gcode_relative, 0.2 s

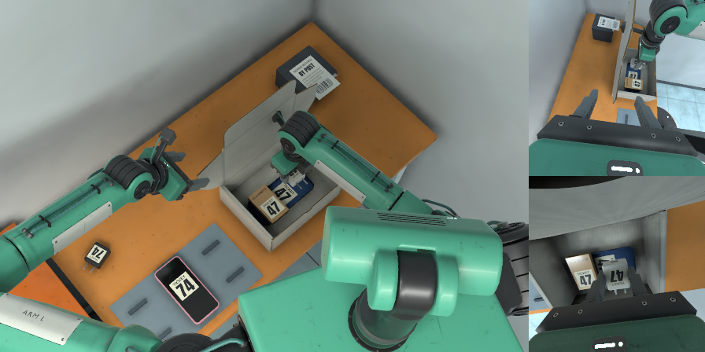R 554 -119 89, 0 -1 -100, 37 -93 1, 41. L 551 124 275, 24 -63 -74, -93 -37 1, 69. Base. Camera -76 240 1629, 38 -17 -91, -34 -94 4

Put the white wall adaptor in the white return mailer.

T1 G91 G1 X-1.3 Y-0.3 Z-30.4 A0.1 B-0.1 C0.2 S36.4
